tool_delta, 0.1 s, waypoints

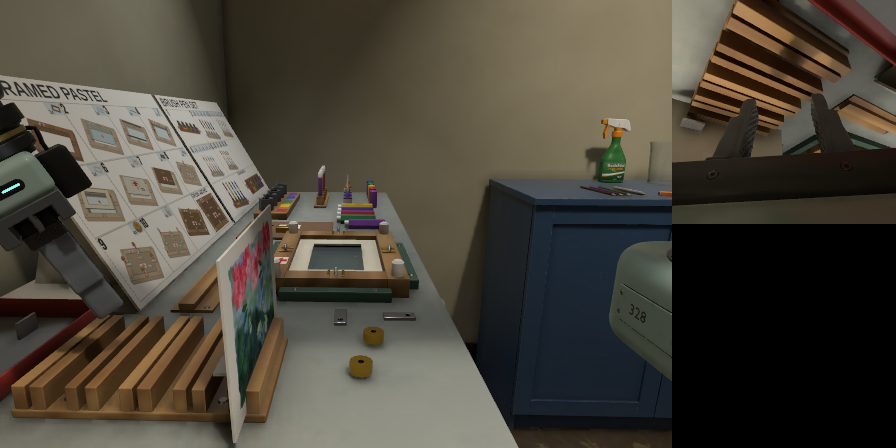R -201 139 342, 36 90 26, -60 1 80, 46. Base. Camera 219, 0 23 97, 100 0 0

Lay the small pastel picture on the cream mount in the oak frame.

R481450511524476539500 B500501500
